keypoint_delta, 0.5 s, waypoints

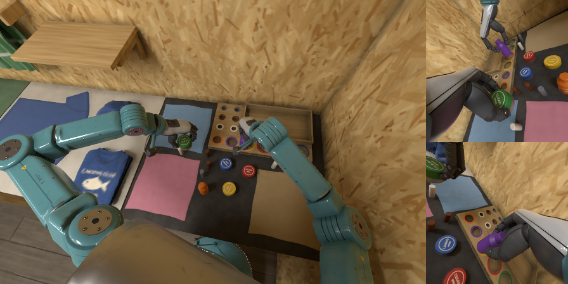R 80 618 342, 0 100 -1, -20 1 98, 28, tips 15 24 124, 21 68 125, 4 66 125. L -141 613 338, 0 100 0, -88 0 -48, 44, tips 16 -16 125, 21 -75 125, 4 -76 125. Base. Camera 781, -5 88 48, 100 6 0

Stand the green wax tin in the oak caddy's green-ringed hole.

R463536562497501515498500486t502519495i499485495m500496499 L499500500515500507489500493t501484497i500510498m500507498 B499500500
